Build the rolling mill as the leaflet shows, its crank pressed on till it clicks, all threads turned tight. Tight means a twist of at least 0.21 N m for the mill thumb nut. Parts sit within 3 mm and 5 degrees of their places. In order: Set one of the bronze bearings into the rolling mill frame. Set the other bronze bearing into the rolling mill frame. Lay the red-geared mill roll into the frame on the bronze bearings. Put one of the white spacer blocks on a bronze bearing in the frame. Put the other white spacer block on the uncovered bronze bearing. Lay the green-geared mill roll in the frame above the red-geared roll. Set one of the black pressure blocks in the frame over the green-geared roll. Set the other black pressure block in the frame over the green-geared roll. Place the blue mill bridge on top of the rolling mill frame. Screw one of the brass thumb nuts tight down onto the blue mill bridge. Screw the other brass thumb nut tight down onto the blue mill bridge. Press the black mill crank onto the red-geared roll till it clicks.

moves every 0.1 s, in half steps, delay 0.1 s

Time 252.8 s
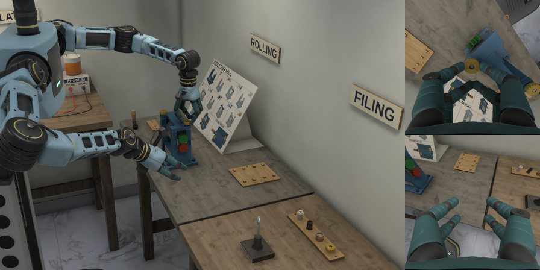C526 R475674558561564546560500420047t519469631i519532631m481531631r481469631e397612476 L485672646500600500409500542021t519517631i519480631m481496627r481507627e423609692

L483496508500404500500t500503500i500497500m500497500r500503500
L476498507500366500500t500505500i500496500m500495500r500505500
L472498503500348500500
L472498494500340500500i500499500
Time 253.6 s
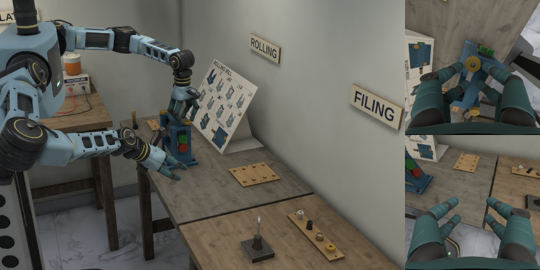C526 R475674558561564546560500420047t519469631i519532631m481531631r481469631e397612476 L479672645500600500439500421030t518522631i519477631m481484629r481517630e421611695

L492498475499336499500r500504501
L497500475500336500500
L503500475500336500500
L510500476500336500500m500499500r500501500
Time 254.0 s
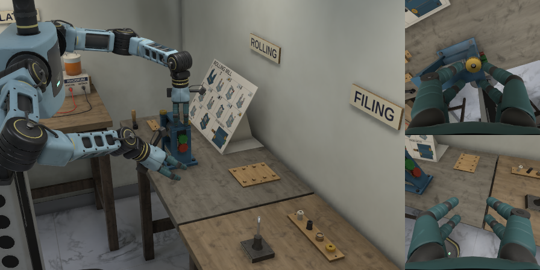C526 R475674558561564546560500420047t519469631i519532631m481531631r481469631e397612476 L478672641500600500522500402030t518524631i519477631m481478631r481522631e422613692

L514498477499336499500t500499500
L518498485499336499500
L521498490499336499500
L524498496500336500500
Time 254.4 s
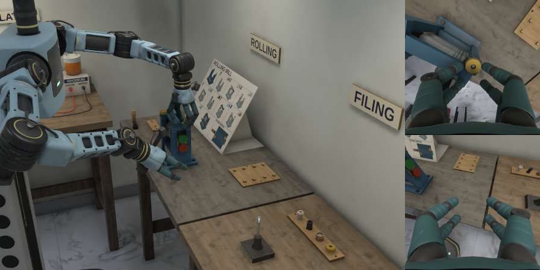C526 R475674558561564546560500420047t519469631i519532631m481531631r481469631e397612476 L481672637500600500589500455030t518523631i519477631m481478631r481523631e424615688

L524500502500336500500
L524500507500336500500
L523500511500336500500
L520498517499336499500
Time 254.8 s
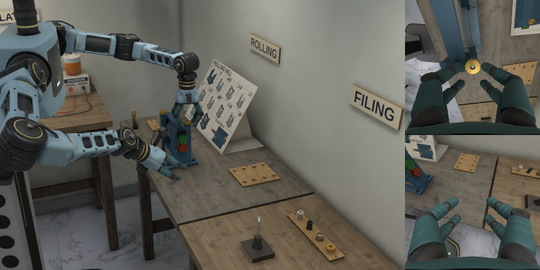C526 R475674558561564546560500420047t519469631i519532631m481531631r481469631e397612476 L485672637500600500592500540030t518523631i519477631m481478631r481523631e425617685

L515498521499338499500
L510498527500338500500
L504500530500336500500
L497500528500336500500
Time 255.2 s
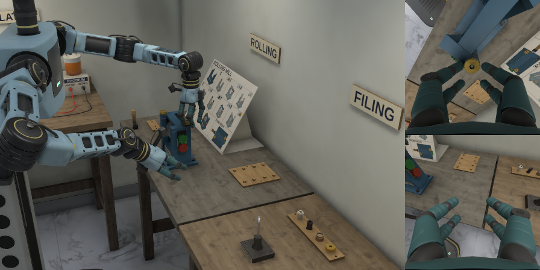C526 R475674558561564546560500420047t519469631i519532631m481531631r481469631e397612476 L488672640500600500529500596030t518523631i519477631m481478631r481523631e425618685

L493500527500344500500
L491498520500386500500
L493498513500432500500
hold
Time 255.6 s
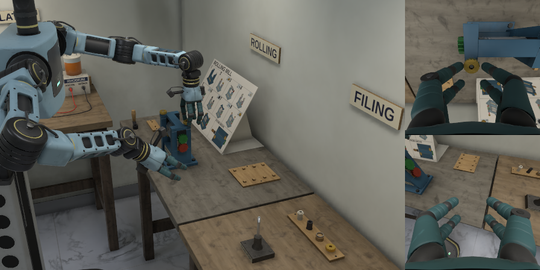C526 R475674558561564546560500420047t519469631i519532631m481531631r481469631e397612476 L487672644500600500454500589030t518523631i519477631m481478631r481523631e423620687

hold
hold
hold
L497502500t500496500i500505500m500505500r500495500
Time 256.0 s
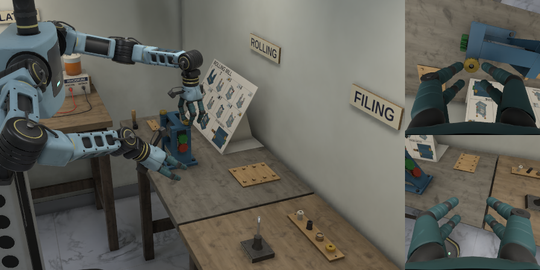C526 R475674558561564546560500420047t519469631i519532631m481531631r481469631e397612476 L487672644500600500447500585030t518523631i519477631m481478631r481523631e423620687

L497502500500502500500m500509500
Lt500496500i500502500m500504500
L497502500500510500500t500496500i500499499m500504500r500495500
L500500494500548500500t500501500m500503500r500495500
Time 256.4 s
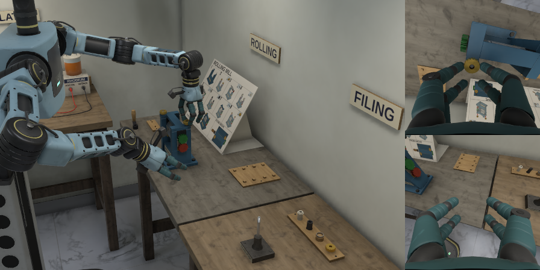C526 R475674558561564546560500420047t519469631i519532631m481531631r481469631e397612476 L487672644500600500449500586025t518519631i519478631m481483631r481518631e423620686

L503500486500596500500t500497499i500508498m500504499r500495499
L504500479500634500500t500490496i500521493m500516493r500485493
L500498475499652499500t500481492i500531487m500525487r500476487
L493498476499660499500t500479491i500532485m500525486r500475486
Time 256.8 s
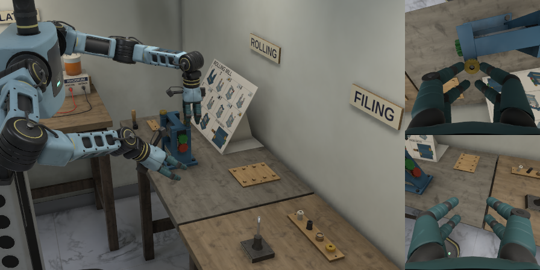C526 R475674558561564546560500420047t519469631i519532631m481531631r481469631e397612476 L488672641500600500504500600021t518518630i519481631m481495627r481506627e424618685

L487498476499662499500t500479491i500532485r500481489
L482498479501664499500
L476498482501664499500
L473498487500664500500
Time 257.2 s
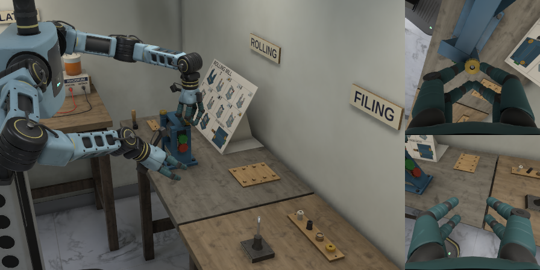C526 R475674558561564546560500420047t519469631i519532631m481531631r481469631e397612476 L486672638500600500579500561021t518518630i519481631m481495626r481506627e425617685

L470498493500664500500
L467498498500664500500
L467498504500664500500
L469498511500664500500
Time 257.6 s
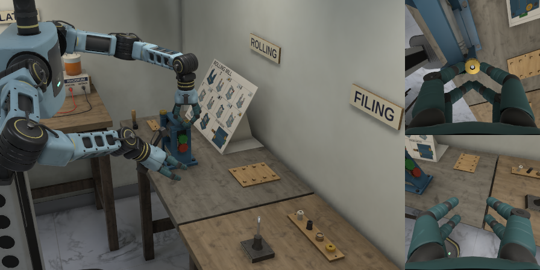C526 R475674558561564546560500420047t519469631i519532631m481531631r481469631e397612476 L482672637501600500598499478021t519518630i519482631m481495626r481506627e424615688

L472498517500664500500
L476498521500664500500
L480498525500662500500
L486500528501662501500
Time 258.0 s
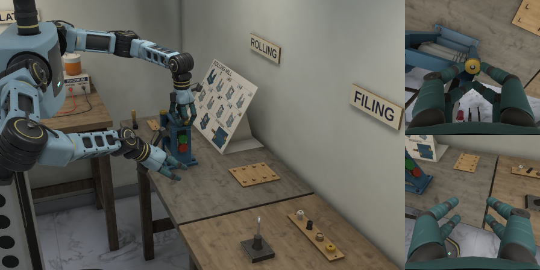C526 R475674558561564546560500420047t519469631i519532631m481531631r481469631e397612476 L479672639501600500545499411021t519518630i519481631m481495626r481506627e422614692

L490500530501662501500
L497498531500664500500
L503498531500664500500
L508498528500664500500
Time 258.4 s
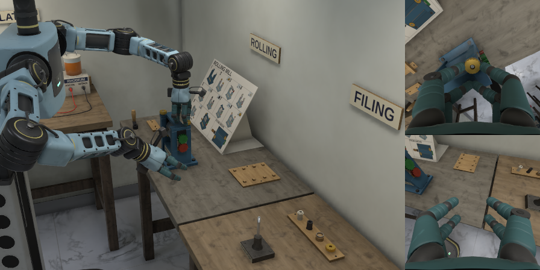C526 R475674558561564546560500420047t519469631i519532631m481531631r481469631e397612476 L479672643500600500461500408021t519518630i519481631m481495626r481506627e421612694

L513498524500664500500
L517498520500664500500
L521498516500664500500
L523498509500664500500
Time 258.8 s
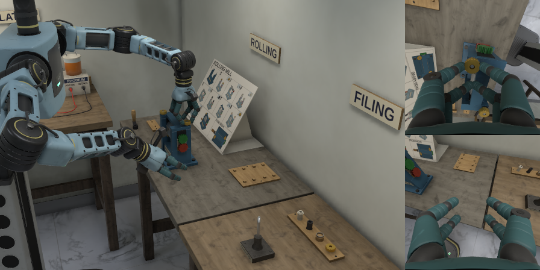C526 R475674558561564546560500420047t519469631i519532631m481531631r481469631e397612476 L482672646500600500404500472021t519518630i519481631m481495626r481506627e422610694

L521500502500656500500
L514500500500614500500
L508498500501568499500
L501498501
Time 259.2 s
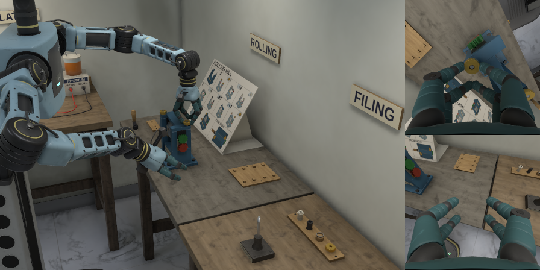C526 R475674558561564546560500420047t519469631i519532631m481531631r481469631e397612476 L485673646500600500408500539021t519517630i519481631m481495626r481506627e423609692

hold
hold
hold
hold
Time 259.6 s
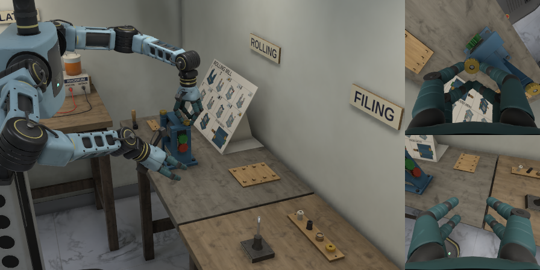C526 R475674558561564546560500420047t519469631i519532631m481531631r481469631e397612476 L485673645500600500410500543021t519517630i519481631m481495626r481506627e423609691

L497498506499498501500t500488496i500519493m500510495r500490495
L496498507499490501500t500499500i500502500m500501500r500499500
L489498508499450501500t500502500i500498500m500498500r500502500
L482498510499404501500t500504500i500496500m500496500r500504500
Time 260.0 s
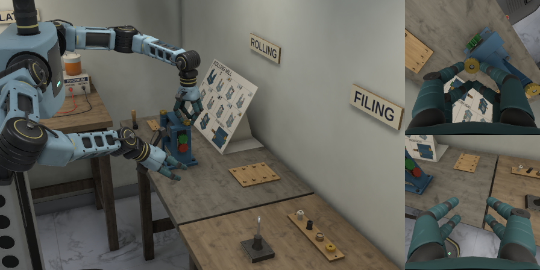C526 R475674558561564546560500420047t519469631i519532631m481531631r481469631e397612476 L484672646500600500407500537024t519519631i519478632m481494627r481507628e423609692

L476498507500366500500t500504500m500496500r500504500
L473498501500348500500t500503500i500498499r500503500
L472498494500340500500t500501500i500500499m500492502r500507502
L473498487500338500500m500490502r500509502
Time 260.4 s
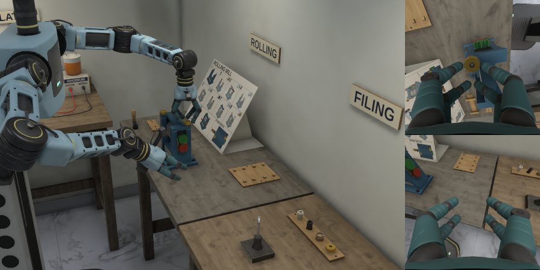C526 R475674558561564546560500420047t519469631i519532631m481531631r481469631e397612476 L481672646500600500407500464030t519522631i519476631m481489627r481511628e421610694

L476498482500336500500i500501500m500489503r500510503
L482500479500336500500r500508502
L486500477500336500500t500501500m500495502
L492500475499336501500m500497501r500503501
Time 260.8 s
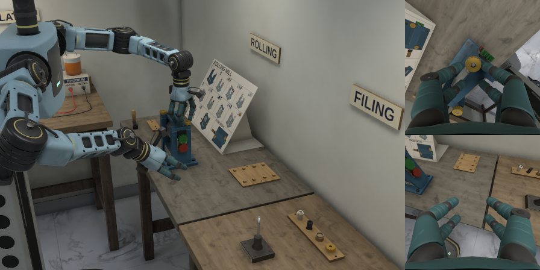C526 R475674558561564546560500420047t519469631i519532631m481531631r481469631e397612476 L478672643500600500468500405030t519523631i519477631m481479630r481521630e421612694

L499498473499336501500e511504480
L504498476500336500500
L510498476500336500500
L514498480500336500500
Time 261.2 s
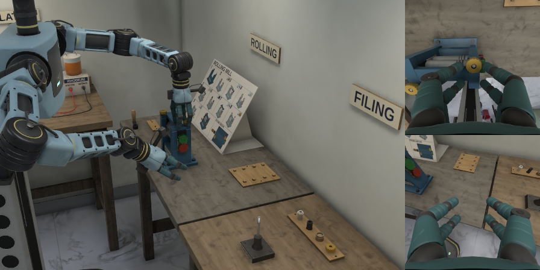C526 R475674558561564546560500420047t519469631i519532631m481531631r481469631e397612476 L479672639500600500552500415031t519524631i519477631m481478631r481522631e423613692

L518500485500336500500
L523500489500336500500
L523500494500336500500
L525500500500338500500m500499500
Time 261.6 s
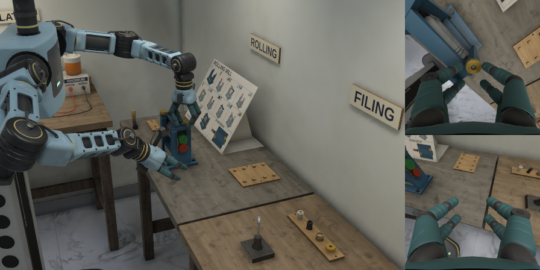C526 R475674558561564546560500420047t519469631i519532631m481531631r481469631e397612476 L482672637500600500599500486031t519524631i519477631m481478631r481522631e424614687

L524498507500338500500r500501500
L523498511500338500500
L518498518500336500500
L514500523500336500500
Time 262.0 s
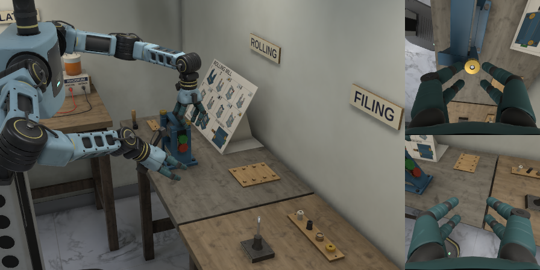C526 R475674558561564546560500420047t519469631i519532631m481531631r481469631e397612476 L486672638500600500575500567031t519524631i519477631m481477631r481523631e425616685

L510500527500336500500
L504500527500336500500
L497498528500336500500
L493498527500344500500
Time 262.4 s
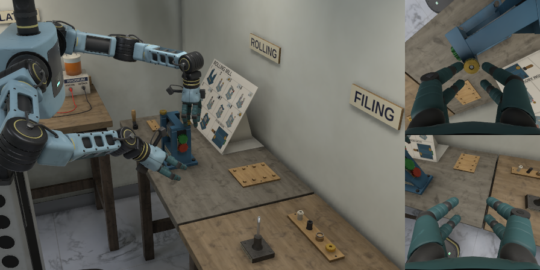C526 R475674558561564546560500420047t519469631i519532631m481531631r481469631e397612476 L488672642500600500496500600031t519524631i519477631m481477631r481523631e424617686

L491500520500386500500
L493500513500432500500
hold
hold
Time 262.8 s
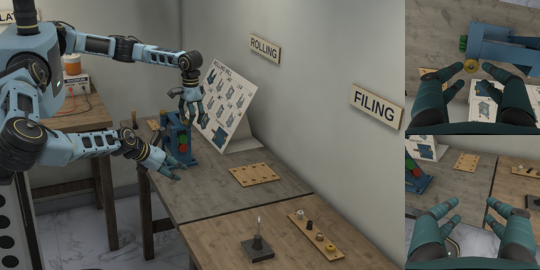C526 R475674558561564546560500420047t519469631i519532631m481531631r481469631e397612476 L487672644500600500449500586031t519524631i519476631m481477631r481523631e423619687

hold
L499498501
hold
hold
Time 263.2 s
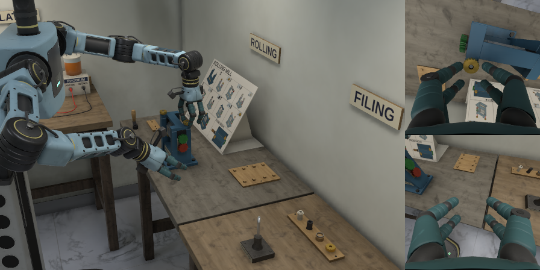C526 R475674558561564546560500420047t519469631i519532631m481531631r481469631e397612476 L487672644500600500448500585031t519524631i519476631m481477631r481523631e423619687

hold
L497500500t500490500i500506500m500510500r500495500
L496500499500502500500
Lt500496500i500502500m500504500
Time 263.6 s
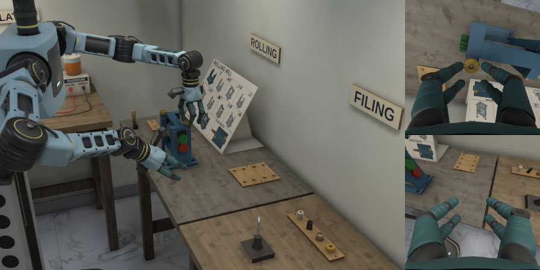C526 R475674558561564546560500420047t519469631i519532631m481531631r481469631e397612476 L487672644500600500448500585024t519518631i519478632m481483631r481520631e423619687

L499500499500508500500t500501500i500500499m500504500r500495500
L500500494500538500500r500495500
L503500489500576500500r500495500
L503498483500606500500t500489496i500516495m500513495r500487495
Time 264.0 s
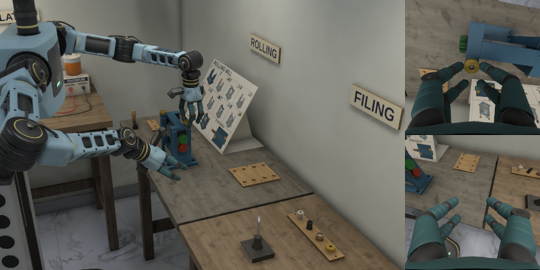C526 R475674558561564546560500420047t519469631i519532631m481531631r481469631e397612476 L487672643500600500462500593026t519519631i519477631m481486631r481515631e424618686

L501498482500622500500t500479491i500530487m500525486r500475487
L499498482499628499500t500473486i500539478m500533477r500468478
L494498480499630499500i500537479m500525482r500475483
L490498479499630499500t500474487i500538479
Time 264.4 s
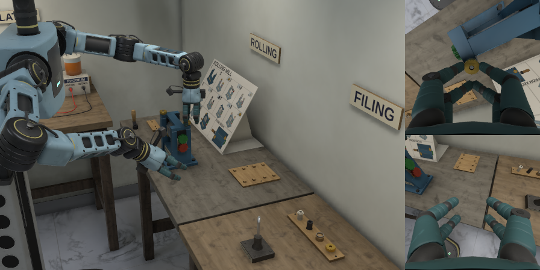C526 R475674558561564546560500420047t519469631i519532631m481531631r481469631e397612476 L487673640500600500527500596021t519517630i519480631m481496627r481506627e425617685

L486496480500630500500
L483496483500630500500
L479498484500630500500
L477498489500630500500
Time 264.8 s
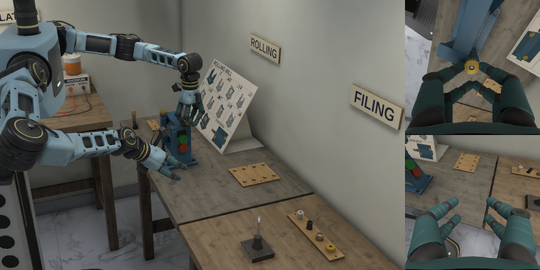C526 R475674558561564546560500420047t519469631i519532631m481531631r481469631e397612476 L486673638500600500583500556020t519517630i519480631m481496627r481506627e425616685

L473498493500630500500
L473498496500630500500
L472498500500630500500
L472498506500630500500
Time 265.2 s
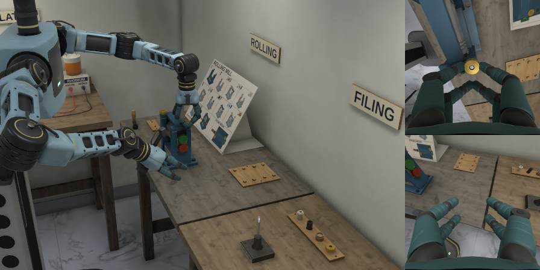C526 R475674558561564546560500420047t519469631i519532631m481531631r481469631e397612476 L483673637500600500599500490020t519517630i519481631m481496627r481506627e425614687

L475496508500624500500
L480498508500592500500
hold
hold
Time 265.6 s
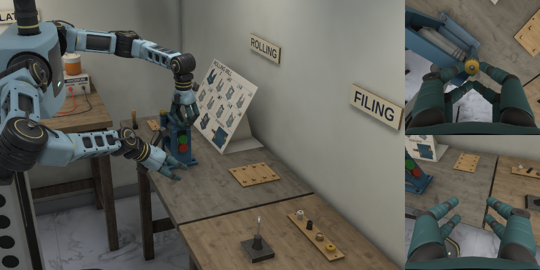C526 R475674558561564546560500420047t519469631i519532631m481531631r481469631e397612476 L480673637500600500579500439020t520517630i519481631m481496627r481506627e424614689

hold
hold
hold
L487496507500526500500t499470484i501542473m500529478r500471479
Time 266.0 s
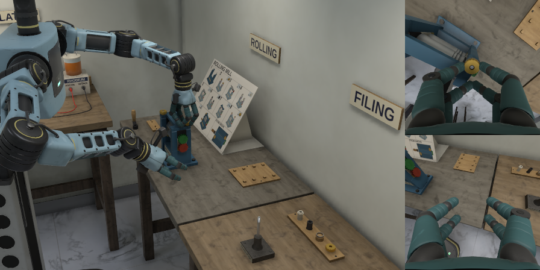C526 R475674558561564546560500420047t519469631i519532631m481531631r481469631e397612476 L480673637500600500577500437020t520517630i519481631m481496627r481506627e424613690

L483496511500554500500t499467480i501546467m500533472r500467473
L480496517500578500500t499466479i501547465m500533471r500467471
L482496518500588500500i501546465m500533471
L483496520500592500500i501546465
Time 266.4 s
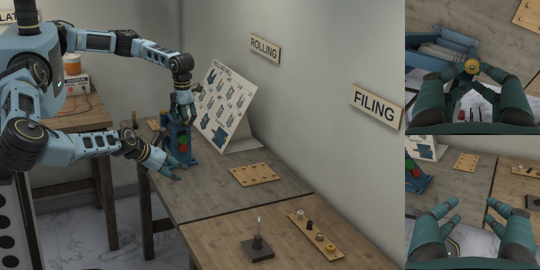C526 R475675558561564546560500420047t519469631i519532631m481531631r481469631e397612476 L479673639500600500552500415020t519517630i519481631m481496626r481505627e423613692

L484496521500592500500
L487496521500592500500
L489496520500588500500
L491496517500564500500
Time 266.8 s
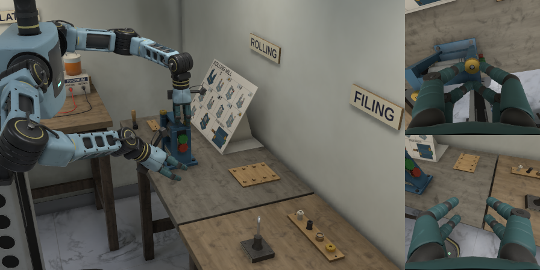C526 R475674558561564546560500420047t519469631i519532631m481531631r481469631e397612476 L478673641500600500505500400020t519517630i519481631m481496626r481505627e422612694

Li501546465
Li501546465
Li501546465
Li501546465
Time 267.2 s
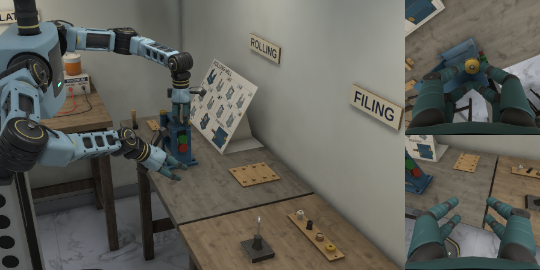C526 R475674558561564546560500420047t519469631i519532631m481531631r481469631e397612476 L478673641500600500489500401020t519517630i519481631m481496626r481505627e421612694

Li501546465
Li501546465
Li501546465
Lt499473486i501538477m500527480r500473480
L490496510t500490497i501515495m500510495r500490495
L490494510500492500500t500501500i500499500m500499500r500501500
L490494504500456500500t500503500i500497500m500497500r500503500
L492496494500416500500t500504499i500495500m500495500r500505500
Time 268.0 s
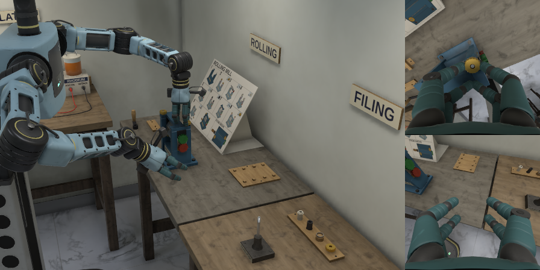C526 R475674558561564546560500420047t519469631i519532631m481531631r481469631e397612476 L478672642500600500490500401024t520520631i519480631m481494627r481507627e421612695

L499498487500382500500t499505499i500493500m500487502r500512502
L506500483500374500500t499504500i500497500m500486503r500513503
L507500487500402500500t499503500m500487503r500512503
Lm500491502r500508502
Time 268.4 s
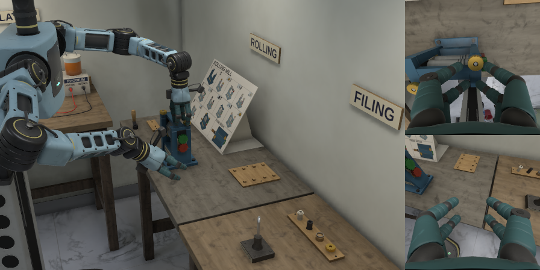C526 R475674558561564546560500420047t519469631i519532631m481531631r481469631e397612476 L478672640500600500546500411035t519527631i519475631m481483629r481518629e422613692

Lt500499500
Lt500497500
hold
hold
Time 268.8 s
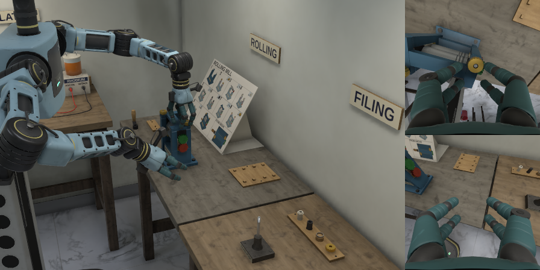C526 R475674558561564546560500420047t519469631i519532631m481531631r481469631e397612476 L478672639500600500560500420035t519526631i519475631m481477630r481523631e422613692

L500500500t500501500i500505500m500505500r500495500
L504502499t500497499i500504499m500504499r500496499
Lt500486496i500521493m500520493r500479493
L501502499501502499500t500472489i500536480m500536480r500464480
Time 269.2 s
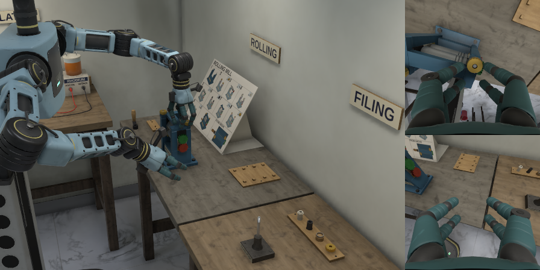C526 R475674558561564546560500420047t519469631i519532631m481531631r481469631e397612476 L479672639500600500560500420026t519523630i519481630m481482629r481518630e423613691

L497500503501514499500t500466482i500544468m500543469r500457468
L496500504500528500500i500542469m500531477r500469476
L494498508500538500500t500468483i500544468m500530477r500470477
L496498510500544500500i500544467
